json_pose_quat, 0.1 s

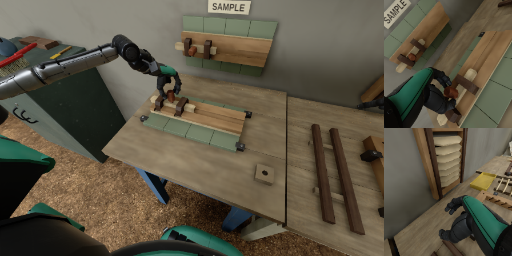R 639 -339 143, 58 27 -77, 42 -91 0, 48, tips 15 15 125, 24 78 125, 6 78 125, -10 40 66, -21 39 59. L 535 300 105, -1 1 -100, -91 42 1, 35, tips 15 -22 124, 24 -72 125, 6 -72 125, -10 -40 61, -22 -40 54. Base. Head 22 44. Camera 123 31 466, 59 27 -77, 37 -93 -4
{"right": {"position": [0.639, -0.339, 0.143], "rotation": [0.073, -0.918, -0.202, -0.333], "gripper": 0.048, "thumb": [0.015, 0.015, 0.125], "index": [0.024, 0.078, 0.125], "middle": [0.006, 0.078, 0.125], "ring": [-0.010, 0.040, 0.066], "little": [-0.021, 0.039, 0.059]}, "left": {"position": [0.535, 0.300, 0.105], "rotation": [0.001, 0.537, -0.843, -0.005], "gripper": 0.035, "thumb": [0.015, -0.022, 0.124], "index": [0.024, -0.072, 0.125], "middle": [0.006, -0.072, 0.125], "ring": [-0.010, -0.040, 0.061], "little": [-0.022, -0.040, 0.054]}, "base": [0.000, 0.000, 0.000], "head": [0.379, 0.770]}

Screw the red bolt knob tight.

{"right": {"position": [0.639, -0.339, 0.142], "index": [0.024, 0.079, 0.125], "middle": [0.006, 0.079, 0.125], "ring": [-0.010, 0.040, 0.065]}, "left": {"rotation": [-0.002, 0.701, -0.713, -0.004], "ring": [-0.010, -0.041, 0.065], "little": [-0.021, -0.039, 0.058]}}
